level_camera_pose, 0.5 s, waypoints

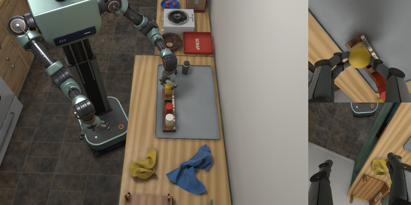R -311 1173 592, 0 100 0, 90 0 44, 126, tips 0 -75 146, 12 74 147, -12 74 147. L 76 1331 1008, 0 100 -1, 79 0 -61, 40, tips 0 29 145, 12 -30 147, -12 -26 146. Base. Camera 2309, -1 83 55, 100 1 0
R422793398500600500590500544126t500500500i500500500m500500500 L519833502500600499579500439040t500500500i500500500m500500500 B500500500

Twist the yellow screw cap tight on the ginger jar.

L519833502500600499579500439053t500508500i500493500m500492500
